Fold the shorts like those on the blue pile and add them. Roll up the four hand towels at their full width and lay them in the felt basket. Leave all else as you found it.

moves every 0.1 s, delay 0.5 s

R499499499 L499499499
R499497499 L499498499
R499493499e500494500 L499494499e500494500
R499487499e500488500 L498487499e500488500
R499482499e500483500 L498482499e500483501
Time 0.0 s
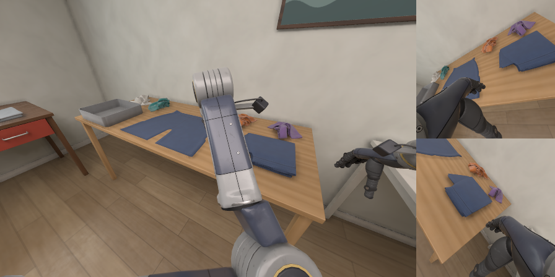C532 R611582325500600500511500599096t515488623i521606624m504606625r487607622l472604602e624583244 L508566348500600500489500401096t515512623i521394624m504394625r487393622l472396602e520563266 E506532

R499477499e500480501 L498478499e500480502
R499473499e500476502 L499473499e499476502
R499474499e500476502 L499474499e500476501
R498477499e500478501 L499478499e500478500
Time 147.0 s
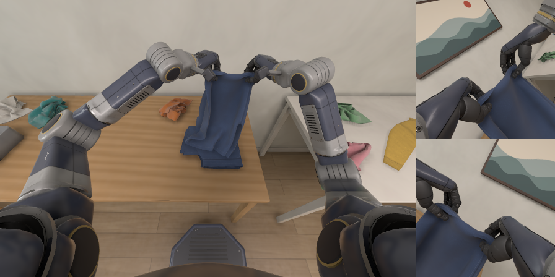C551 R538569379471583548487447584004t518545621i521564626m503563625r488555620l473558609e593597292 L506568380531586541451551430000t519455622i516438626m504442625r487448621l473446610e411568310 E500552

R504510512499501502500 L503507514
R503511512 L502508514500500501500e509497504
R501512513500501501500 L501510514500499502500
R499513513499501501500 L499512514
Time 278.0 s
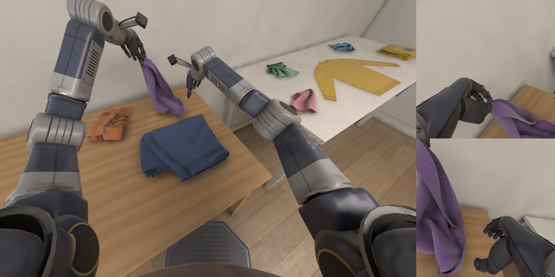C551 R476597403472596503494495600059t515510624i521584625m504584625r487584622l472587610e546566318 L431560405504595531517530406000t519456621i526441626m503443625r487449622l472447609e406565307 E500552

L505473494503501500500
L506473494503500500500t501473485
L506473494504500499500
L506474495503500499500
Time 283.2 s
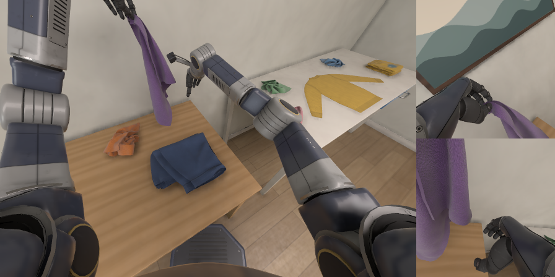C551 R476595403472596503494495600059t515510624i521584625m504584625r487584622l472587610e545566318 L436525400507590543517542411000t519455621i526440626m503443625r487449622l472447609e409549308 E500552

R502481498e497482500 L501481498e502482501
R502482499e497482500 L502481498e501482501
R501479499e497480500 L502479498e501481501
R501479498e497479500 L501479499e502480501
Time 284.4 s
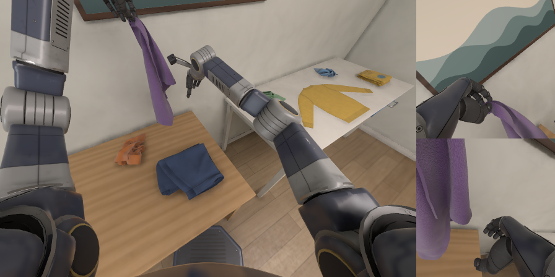C551 R476596403472596503494495600059t515510624i521584625m504584625r487584622l472587610e546566318 L437527400507590543517542411000t520455621i526440626m503443625r487449622l472447609e408549308 E500552

hold
hold
hold
hold
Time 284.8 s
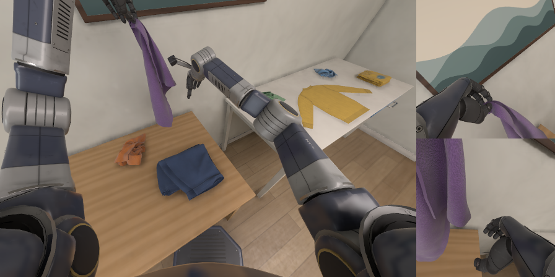C551 R476598403472596503494495600059t515510624i521584625m504584625r487584622l472587610e546566318 L437528400507590543517542411000t520455621i526440626m503443625r487449622l472447609e408550308 E500552

hold
hold
hold
hold
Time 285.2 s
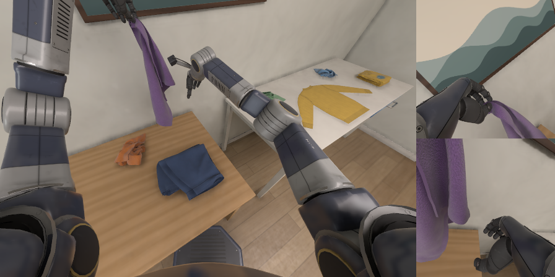C551 R476597403472596503494495600059t515510624i521584625m504584625r487584622l472587610e546566318 L437528400507590543517542411000t520455621i526440626m503443625r487449622l472447609e408550308 E500552

hold
hold
hold
hold
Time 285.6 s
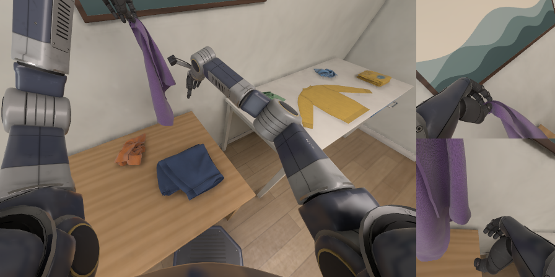C551 R476597403472596503494495600059t515510624i521584625m504584625r487584622l472587610e546566318 L437528400507590543517542411000t520455621i526440626m503443625r487449622l472447609e408550308 E500552

hold
hold
hold
hold
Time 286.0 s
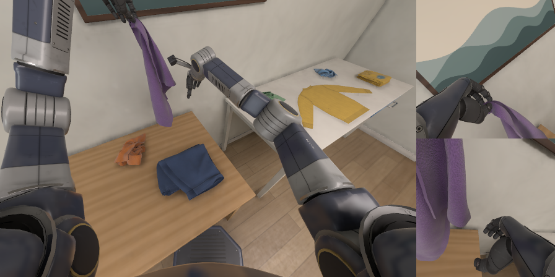C551 R476597403472596503494495600059t515510624i521584625m504584625r487584622l472587610e546566318 L437528400507590543517542411000t520455621i526440626m503443625r487449622l472447609e408550308 E500552

hold
hold
hold
hold
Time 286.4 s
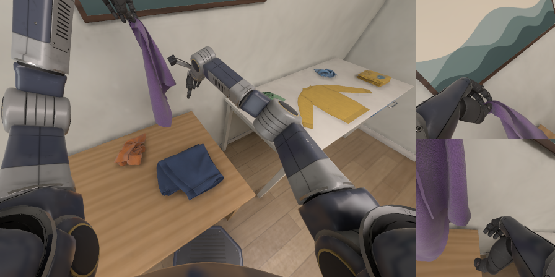C551 R476597403472596503494495600059t515510624i521584625m504584625r487584622l472587610e546566318 L437528400507590543517542411000t520455621i526440626m503443625r487449622l472447609e408550308 E500552

hold
hold
hold
hold
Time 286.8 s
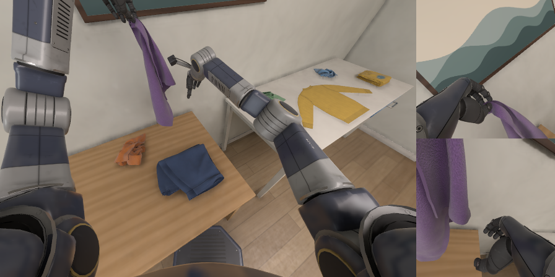C551 R476597403472596503494495600059t515510624i521584625m504584625r487584622l472587610e546566318 L437528400507590543517542411000t520455621i526440626m503443625r487449622l472447609e408550308 E500552

hold
hold
hold
hold
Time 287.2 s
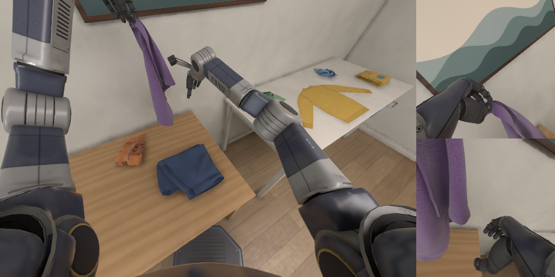C551 R476597403472596503494495600059t515510624i521584625m504584625r487584622l472587610e546566318 L437528400507590543517542411000t520455621i526440626m503443625r487449622l472447609e408550308 E500552

hold
hold
hold
hold
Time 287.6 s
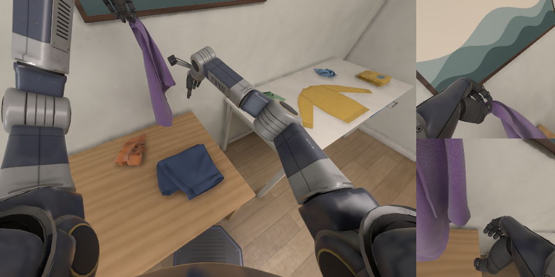C551 R476597403472596503494495600059t515510624i521584625m504584625r487584622l472587610e546566318 L437528400507590543517542411000t520455621i526440626m503443625r487449622l472447609e408550308 E500552

hold
hold
hold
hold
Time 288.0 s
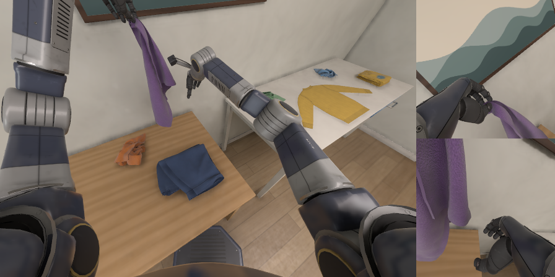C551 R476597403472596503494495600059t515510624i521584625m504584625r487584622l472587610e546566318 L437528400507590543517542411000t520455621i526440626m503443625r487449622l472447609e408550308 E500552

hold
hold
hold
hold
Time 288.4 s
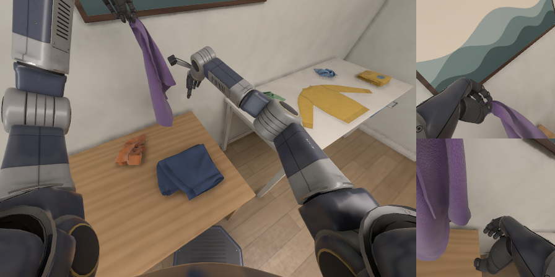C551 R476597403472596503494495600059t515510624i521584625m504584625r487584622l472587610e546566318 L437528400507590543517542411000t520455621i526440626m503443625r487449622l472447609e408550308 E500552

hold
hold
hold
hold
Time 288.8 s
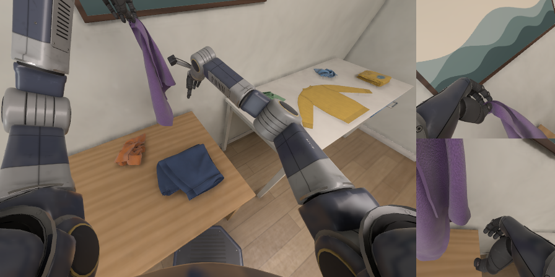C551 R476597403472596503494495600059t515510624i521584625m504584625r487584622l472587610e546566318 L437528400507590543517542411000t520455621i526440626m503443625r487449622l472447609e408550308 E500552

hold
R499496494502504506500t500507500i500495500m500495500r500495500l500496500
R497494489504508512500t500512500i500488500m500488500r500488500l500489500
R498494487505509514500t500507500i500492500m500492500r500492500l500494500
R497494487504509515500t500510499m500498499r500495500l500495499
R496494487504509515500t500501500i500497500m500497500r500497500
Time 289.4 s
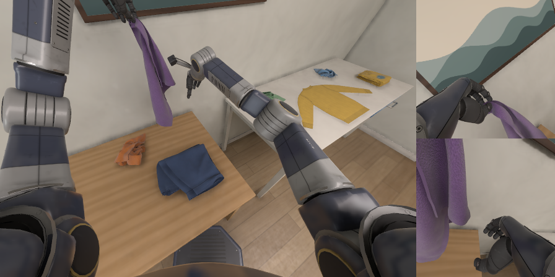C551 R476597403472596503494495600059t515510624i521584625m504584625r487584622l472587610e546566318 L437528400507590543517542411000t520455621i526440626m503443625r487449622l472447609e408550308 E500552

R495494487504509514500t500502500l500496500 L501499499
R495494487504509514500t501508499i500493499m500496500
R495494487504509514500t500501500i500499500m500498500
R496494488505509514500t500508499i500495500m500498500
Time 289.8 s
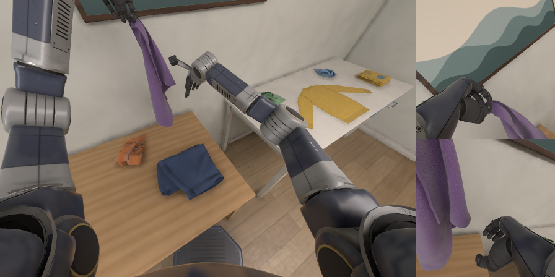C551 R474596400462592509502491600045t515517624i521577625m504577625r487577622l472579610e553571318 L437528400507590543517542411000t520455621i526440626m503443625r487449622l472447609e408550308 E500552

R495495488505508515500t499496501i500502501m500500501
R494495487504508515500
R494494488504509514500t500500501i500496500m500496500r500495500l500497500e495517493
R490495492504509514500t500504500m500494499l500496500e490513495
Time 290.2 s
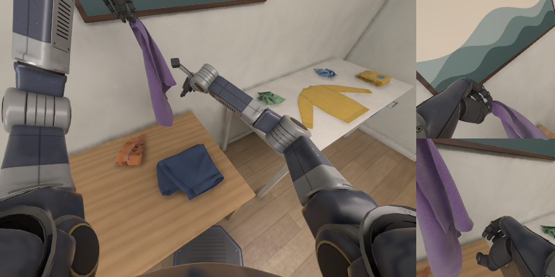C551 R471592395443579523521486597035t515522624i521572625m504573625r487573622l472575609e558579315 L437528400507590543517542411000t520455621i526440626m503443625r487449622l472447609e408550308 E500552

R485496498504509514500i500494500m500494500r500495500l500495500
R483496501505509515500t500505500i500496500m500495500r500495500l500495500
R483497500505509515500t500507499i500496499m500498500l500495500
R484497500505509514500t500502500i500499500m500498500
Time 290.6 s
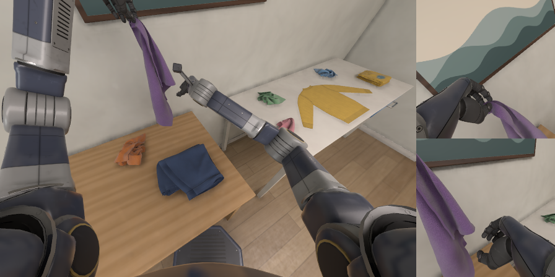C551 R468589391431563537536486592032t515524624i521570626m504572626r487573622l472574609e559589312 L437528400507590543517542411000t520455621i526440626m503443625r487449622l472447609e408550308 E500552

R484496500504510514500t500505498i500496499m500497499
R483496500504510515500t501511496i500494498m500495498
R485496500505509514500t500499501i500501500m500499500
R491497499503505508500m500501501
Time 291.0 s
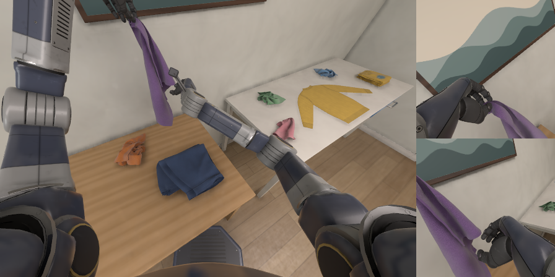C551 R463587390426547548549489586023t515527624i521565626m504566625r487567622l472570610e552594310 L437528400507590543517542411000t520455621i526440626m503443625r487449622l472447609e408550308 E500552

hold
hold
Rt500499500m500501500
R502499499
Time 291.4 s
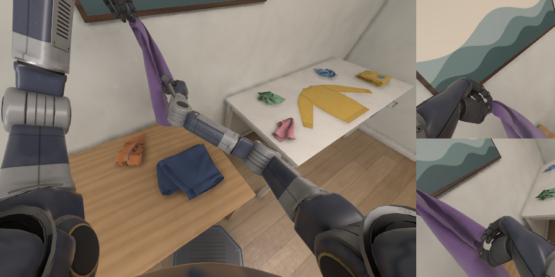C551 R454585392426524563564497576011t515535623i521560625m504562625r487564622l472566610e541597307 L437528400507590543517542411000t520455621i526440626m503443625r487449622l472447609e408550308 E500552

hold
hold
R502498498
hold
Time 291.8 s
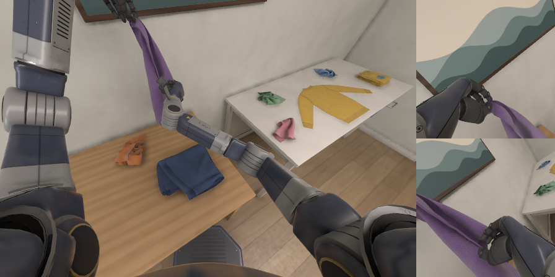C551 R452584392428518567568500573017t515531625i521563625m504563626r487564622l472566610e537597306 L437528400507590543517542411000t520455621i526440626m503443625r487449622l472447609e409550308 E500552

hold
hold
hold
hold
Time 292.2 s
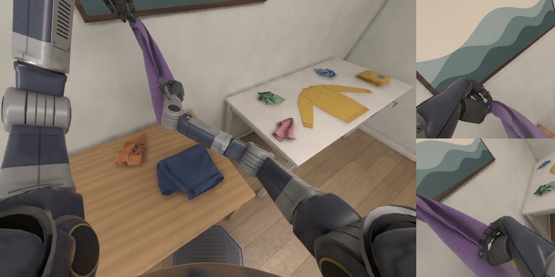C551 R452584392428518567568500573018t515531625i521563625m504564625r487564622l472566610e537597306 L437528400507590543517542411000t520455621i526440626m503443625r487449622l472447609e409550308 E500552

hold
hold
hold
hold
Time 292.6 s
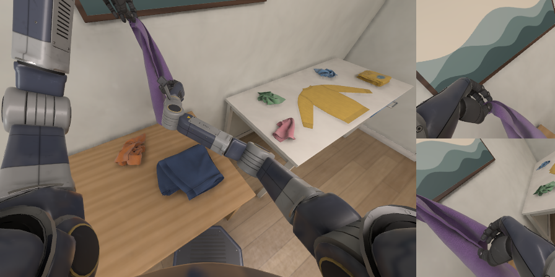C551 R452584392428518567568500573018t515531625i521563625m504564625r487564622l472566610e537597306 L437528400507590543517542411000t520455621i526440626m503443625r487449622l472447609e408550308 E500552

hold
hold
hold
hold
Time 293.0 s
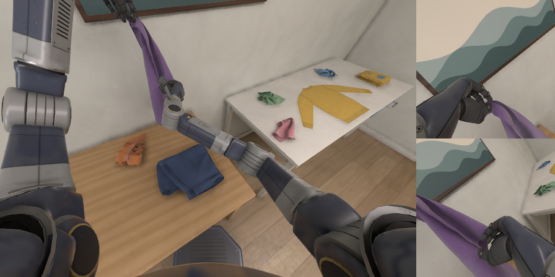C551 R452584392428518567568500573018t515531625i521563625m504564625r487564622l472566610e537597306 L437528400507590543517542411000t520455621i526440626m503443625r487449622l472447609e409550308 E500552

hold
hold
hold
hold
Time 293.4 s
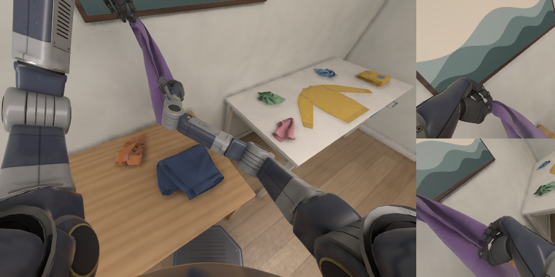C551 R452584392428518567568500573018t515531625i521563625m504564625r487564622l472566610e537597306 L437528400507590543517542411000t520455621i526440626m503443625r487449622l472447609e409550308 E500552

hold
hold
hold
R497499503500506501500t500502500m500499500r500498500l500498500
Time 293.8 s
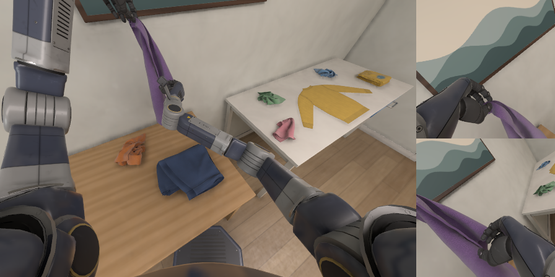C551 R452584392428518567568500573018t515531625i521563625m504564625r487564622l472566610e537597306 L437528400507590543517542411000t520455621i526440626m503443625r487449622l472447609e409550308 E500552

R493500507500512501500t500506498i500498499m500498499e473483502
R491500507500514500500t500501500i500499500m500498500
R492499508500513500500i500499500m500499500
R493499509500508500500
R495499511
R495499512
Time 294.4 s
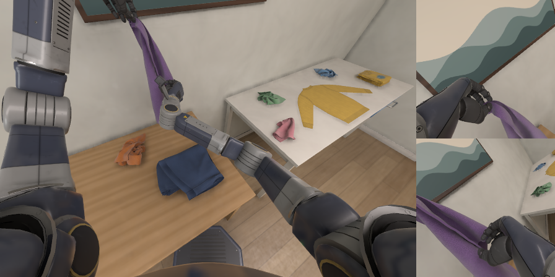C551 R451584393432517571572500569017t515531625i521563625m504563625r487563622l472565610e535596306 L437528400507590543517542411000t520455621i526440626m503443625r487449622l472447609e408550308 E500552

R495499511
R498499506
R500499500
hold
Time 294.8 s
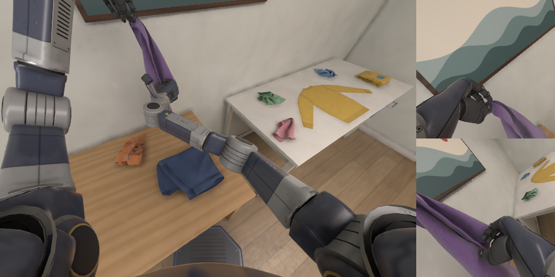C551 R448584399443517581582500558015t515532624i521562625m504562625r487562622l472564610e522588306 L437528400507590543517542411000t520455621i526440626m503443625r487449622l472447609e409550308 E500552

hold
hold
hold
hold
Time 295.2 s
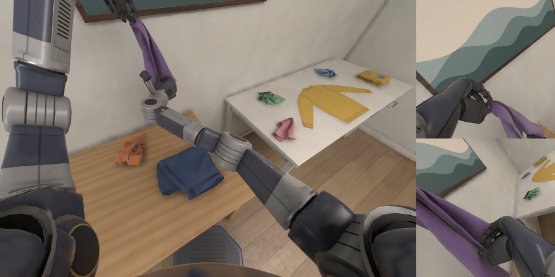C551 R445584403443517581582500558015t515532625i521562625m504562625r487562622l472564610e517583305 L437528400507590543517542411000t520455621i526440626m503443625r487449622l472447609e409550308 E500552

hold
hold
R502499498
hold
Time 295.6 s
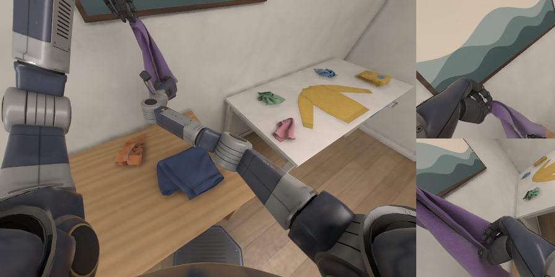C551 R445584403443517581582500558015t515532625i521562625m504562625r487562622l472564610e517583305 L437528400507590543517542411000t520455621i526440626m503443625r487449622l472447609e409550308 E500552

hold
hold
hold
hold
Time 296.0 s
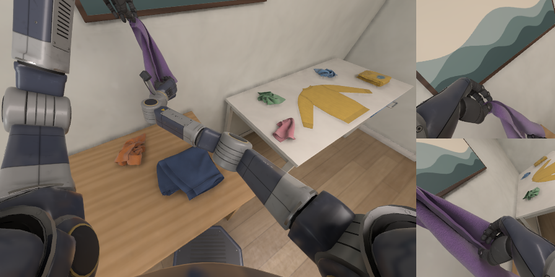C551 R445584403443517580582500558015t515532625i521562625m504562625r487562622l472564610e517583305 L437528400507590543517542411000t520455621i526440626m503443625r487449622l472447609e409550308 E500552

hold
hold
hold
hold
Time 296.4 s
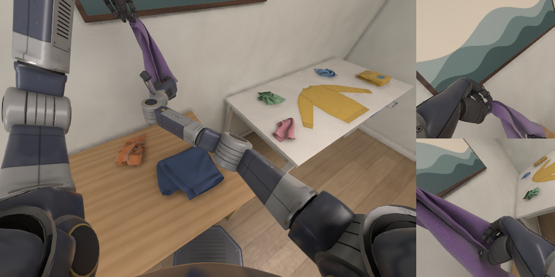C551 R445584403443517581582500558015t515532625i521562625m504562625r487562622l472564610e517583305 L437528400507590543517542411000t520455621i526440626m503443625r487449622l472447609e409550308 E500552

hold
hold
hold
hold
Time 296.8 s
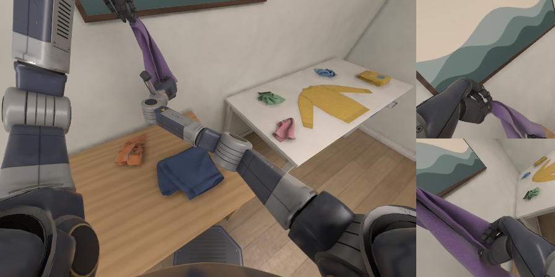C551 R445584403443517581582500558015t515532625i521562625m504562625r487562622l472564610e517583305 L437528400507590543517542411000t520455621i526440626m503443625r487449622l472447609e409550308 E500552

hold
hold
hold
hold
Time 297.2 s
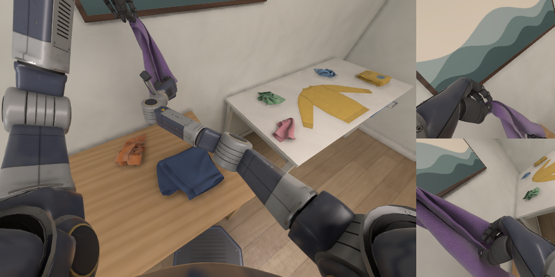C551 R445584403443517581582500558015t515532625i521562625m504562625r487562622l472564610e517583305 L437528400507590543517542411000t520455621i526440626m503443625r487449622l472447609e409550308 E500552

hold
R501499500 L504499493
L507499488
R500498500 L508499485
R500498501 L509498485
R500498501 L509499486
R500499501 L508499487
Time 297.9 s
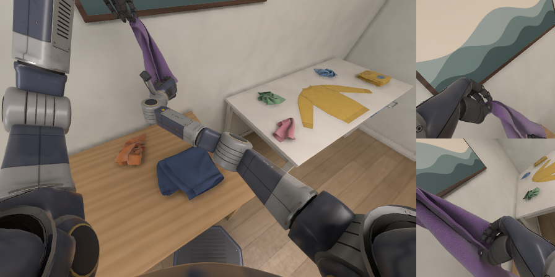C551 R445584403443517581582500558015t515532625i521562625m504562625r487562622l472564610e517583305 L437528400507590543517542411000t520455621i526440626m503443625r487449622l472447609e409550308 E500552

R501499501 L508499486
R501498500 L508499487
L506499491
R502499499
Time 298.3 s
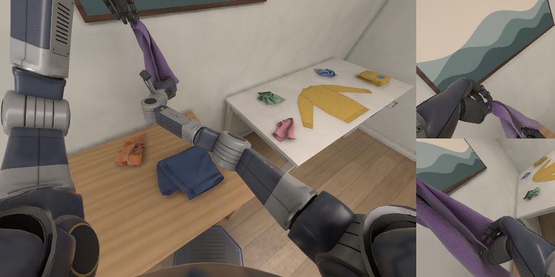C551 R445584404443517581582500557015t515532625i521562625m504562625r487562622l472564610e516582305 L440528394507590544517542411000t520455621i526440626m503443625r487449622l472447609e407551308 E500552

hold
L501499499
hold
Lm502511496
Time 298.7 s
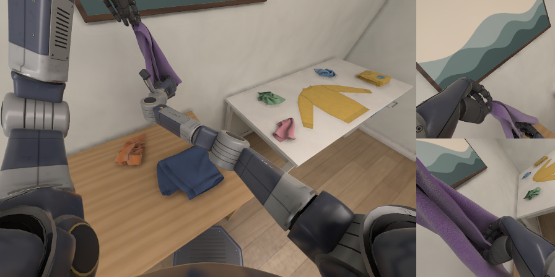C551 R444584405443517581582500558015t515532625i521562625m504562625r487562622l472564610e514581305 L442528390507590544517542411000t519455621i526440626m503443625r487449622l472447609e407552307 E500552

R501498497
Li494522490m501511495
Lt500473485m500511495r500501500l500501500
Li492522491
